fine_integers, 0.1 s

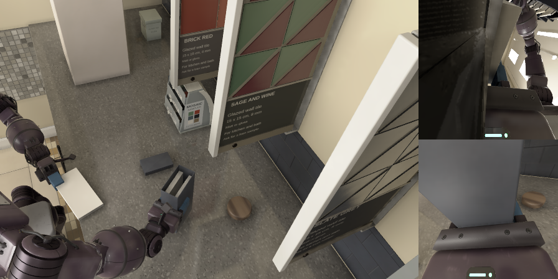R 669 -396 1074, 79 62 -1, 62 -79 1, 58. L 322 -87 921, 27 -96 -2, 0 -2 100, 15. Camera 429 -949 2077, 34 56 -76, 90 -42 9
66874,-39556,107397,-18477,-6463,-18327,5820,32214,-8683,92104,15812,2086,2176,1471

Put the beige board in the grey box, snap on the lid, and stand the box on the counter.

66791,-39363,107443,-18414,-6700,-18617,4848,32509,-8337,94379,16143,2063,2140,0
